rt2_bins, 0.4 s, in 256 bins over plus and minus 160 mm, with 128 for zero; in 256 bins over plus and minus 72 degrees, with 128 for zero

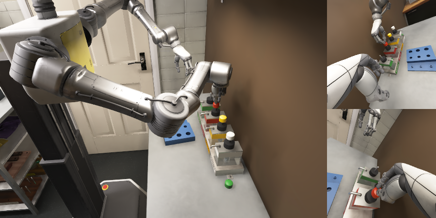R 684 76 1058, 1 1 -100, 34 94 1, 0, tips 18 44 132, 25 60 135, 6 51 131, -11 44 67. L 549 345 1100, 0 0 -100, -71 71 0, 52, tips 13 -16 134, 25 -85 136, 7 -85 135, -11 -44 71. Base. Camera 431 -769 1615, -1 82 -57, 100 -3 -7

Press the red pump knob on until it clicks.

0 129 127 145 128 128 128 255 128 125 130 128 130 129 128 130 129 128 129 126 129 128 127 128 128 128 127 128 128 128 128 128 128 128 128 128 128 128 128 128 128 128
